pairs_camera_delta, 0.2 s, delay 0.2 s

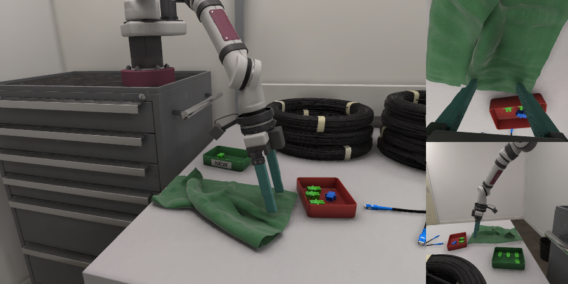R 123 106 595, 27 94 21, 36 -30 88, 72. Camera 1085, -3 -95 -32

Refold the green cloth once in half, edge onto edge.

position x=-29 y=-11 z=-49 rotation rx=-1.0 ry=+18.2 rz=+4.0 grip=-51
